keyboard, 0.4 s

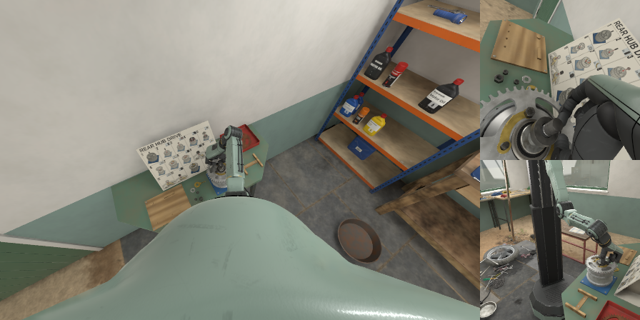R -134 849 507, 9 100 1, -100 9 0, 2, tips 18 41 129, 27 70 132, 8 54 76, -14 52 67. Base. Head -3 58. Camera 992, 0 85 53, 100 0 0

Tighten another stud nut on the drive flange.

> a3 f3 s2 q24 z5 thumb 1 -3 -1 index 1 6 -1 middle 0 0 1 ring 0 -1 2
